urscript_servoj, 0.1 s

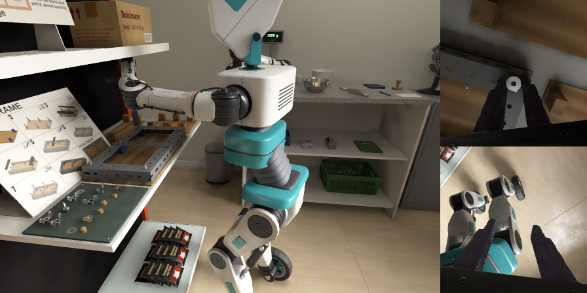R joints 101 81 -73 131 -52 110 -91, 231 -294 107, -26 14 -96, -49 -87 0, 56. L joints 93 15 -75 57 84 -104 89, 586 125 70, 0 0 -100, 74 -68 0, 22. Torso joints 315. Base. Camera -322 892 435, 47 -79 -40, -86 -51 -1
servoj([1.7545, 1.4172, -1.2819, 2.2853, -0.9126, 1.9273, -1.5919]) # right
rq_move(143) # right
servoj([1.6236, 0.2640, -1.3107, 0.9962, 1.4611, -1.8234, 1.5527]) # left
rq_move(210) # left
set_torso([0.315])
set_base([0.000, 0.000, 0.0000])

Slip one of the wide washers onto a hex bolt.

servoj([1.6224, 0.2641, -1.3088, 1.0017, 1.4624, -1.8243, 1.5588]) # left
rq_move(255) # left
set_base([0.000, 0.000, -0.0001])
